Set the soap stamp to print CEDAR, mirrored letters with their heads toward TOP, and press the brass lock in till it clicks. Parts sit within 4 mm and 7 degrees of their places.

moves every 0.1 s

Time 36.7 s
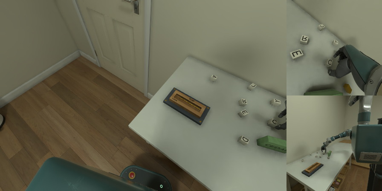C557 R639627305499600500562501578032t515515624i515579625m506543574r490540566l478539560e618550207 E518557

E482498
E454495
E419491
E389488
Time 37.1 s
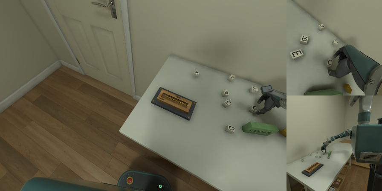C556 R622627332500600500545501589032t515515624i515579625m506543574r490540566l478539560e621551232 E506556

E373486
E373486
E390488
E422491
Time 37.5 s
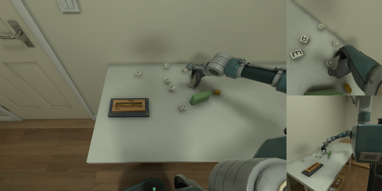C553 R557628380500600499496501600032t515515624i515579625m506543574r490540566l478539560e606552292 E477552

hold
hold
hold
hold
hold
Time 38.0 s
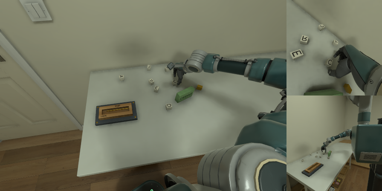C552 R542628385500600499485501599032t515515624i515579625m506543574r490540566l478539560e600552302 E471552

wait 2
R497503500501498500500t500506500i500495500
R495506502501495500500
R496509502i500495500
R498510500501498500500t500504500i500496500
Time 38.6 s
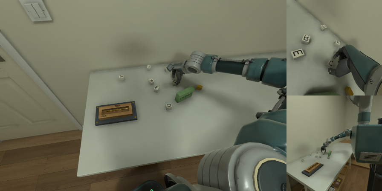C552 R541630386500600500481500598025t515519624i515575625m506543574r490540566l478539560e598552304 E471552

R499509499t500504500i500496500
R500506498t500504500i500496500
R500502499t500504500i500496500
Rt500504500i500496500
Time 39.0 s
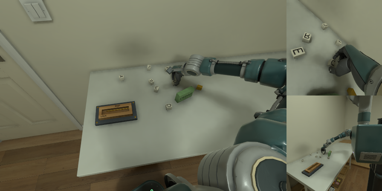C552 R541634386500600501480499598018t515524624i515570625m506543574r490540566l478539560e598552305 E471552

Rt500504500i500496500
Rt500505500i500496500
Rt500500499i500498500
Rt500504499i500496499r500500499
